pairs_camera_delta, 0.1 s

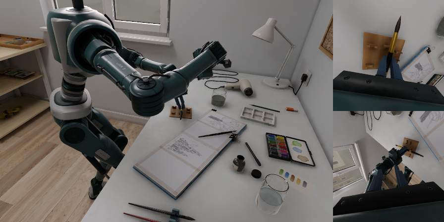R 120 -168 905, -19 11 97, 17 98 -8, 34. L 82 -25 1155, 32 82 47, 94 -22 -26, 12. Base. Camera 1368, 3 -85 -53

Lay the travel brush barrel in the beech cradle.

R: position x=+0 y=+0 z=+0 rotation rx=+0.0 ry=-0.1 rz=+0.0 | L: position x=+0 y=+2 z=+2 rotation rx=-0.1 ry=+0.0 rz=+0.0 grip=-12 | base forward=+0 left=+0 turn_left=+0.0
